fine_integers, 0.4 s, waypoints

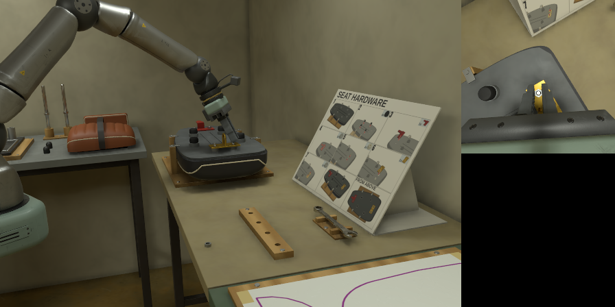R 680 -159 137, 24 -37 -90, -84 -54 0, 12. Base. Camera -273 -1050 418, 70 67 -25, 68 -73 -4
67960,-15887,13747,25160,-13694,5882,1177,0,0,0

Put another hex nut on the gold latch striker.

67953,-15868,13697,25160,-13694,5882,2677,9,-7,1
